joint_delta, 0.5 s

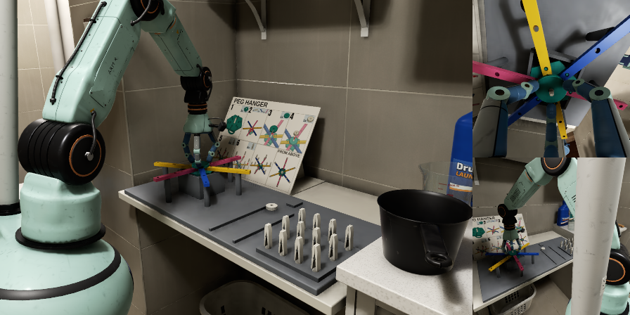R joints -23 24 101 -4 48 -140, 442 191 121, -1 0 -100, -97 25 1, 45, tips 0 -31 146, 26 15 147, -26 15 146. Torso joints 257. Base. Camera -288 -783 479, 65 71 -28, 73 -68 -2

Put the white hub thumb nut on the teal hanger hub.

R502480490502530495501t500500500i500500500m500500500
